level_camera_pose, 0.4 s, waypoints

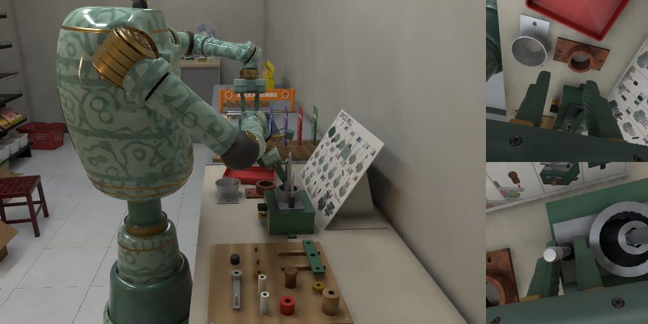R 133 498 1194, 50 87 2, 4 0 -100, 16. L 25 350 1459, 1 96 -27, 100 0 6, 36. Base. Camera 1431, 0 34 94, 100 0 0
R533624549550587502504500400016 L506587615501596473600500506036 B500500500

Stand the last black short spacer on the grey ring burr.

R533624549550587502503500400031 L506587615501596473600500506076
